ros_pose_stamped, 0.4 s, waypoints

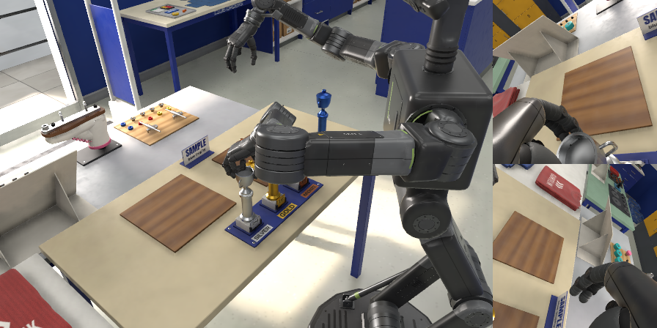R 519 -397 376, 1 0 -100, 71 71 0, 69, tips 15 5 124, 23 89 126, 7 88 126, -10 40 66, -21 39 60. L 458 10 212, 0 0 -100, -99 11 0, 46, tips 16 -15 124, 24 -77 125, 6 -76 125, -10 -40 59, -21 -40 53. Base. Camera 259 957 926, 16 -80 -58, -99 -16 -6
right_pose: {position: {x: 0.5195, y: -0.3971, z: 0.3762}, orientation: {x: 0.383, y: 0.924, z: 0.000, w: 0.003}}
right_gripper: {position: 0.0690}
right_thumb: {thumb_x: 0.0148, thumb_y: 0.0046, thumb_z: 0.1243}
right_index: {index_x: 0.0235, index_y: 0.0887, index_z: 0.1256}
right_middle: {middle_x: 0.0066, middle_y: 0.0885, middle_z: 0.1255}
right_ring: {ring_x: -0.0097, ring_y: 0.0405, ring_z: 0.0656}
right_little: {little_x: -0.0214, little_y: 0.0387, little_z: 0.0599}
left_pose: {position: {x: 0.4578, y: 0.0095, z: 0.2122}, orientation: {x: -0.666, y: 0.746, z: 0.001, w: 0.001}}
left_gripper: {position: 0.0464}
left_thumb: {thumb_x: 0.0158, thumb_y: -0.0152, thumb_z: 0.1244}
left_index: {index_x: 0.0241, index_y: -0.0768, index_z: 0.1252}
left_middle: {middle_x: 0.0063, middle_y: -0.0765, middle_z: 0.1251}
left_ring: {ring_x: -0.0095, ring_y: -0.0400, ring_z: 0.0588}
left_little: {little_x: -0.0212, little_y: -0.0400, little_z: 0.0532}
base: {forward: 0.0000, left: 0.0000, turn_left: 0.000}

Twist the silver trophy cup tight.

right_pose: {position: {x: 0.5195, y: -0.3978, z: 0.3759}, orientation: {x: 0.383, y: 0.924, z: 0.000, w: 0.003}}
right_gripper: {position: 0.0692}
right_thumb: {thumb_x: 0.0148, thumb_y: 0.0042, thumb_z: 0.1244}
right_index: {index_x: 0.0235, index_y: 0.0886, index_z: 0.1256}
right_middle: {middle_x: 0.0066, middle_y: 0.0883, middle_z: 0.1255}
right_ring: {ring_x: -0.0097, ring_y: 0.0405, ring_z: 0.0655}
right_little: {little_x: -0.0212, little_y: 0.0387, little_z: 0.0599}
left_pose: {position: {x: 0.4569, y: 0.0101, z: 0.2112}, orientation: {x: -0.358, y: 0.934, z: 0.003, w: -0.002}}
left_gripper: {position: 0.0314}
left_thumb: {thumb_x: 0.0166, thumb_y: -0.0377, thumb_z: 0.1203}
left_index: {index_x: 0.0229, index_y: -0.0659, index_z: 0.1232}
left_middle: {middle_x: 0.0061, middle_y: -0.0655, middle_z: 0.1221}
left_ring: {ring_x: -0.0105, ring_y: -0.0415, ring_z: 0.0560}
left_little: {little_x: -0.0214, little_y: -0.0414, little_z: 0.0507}
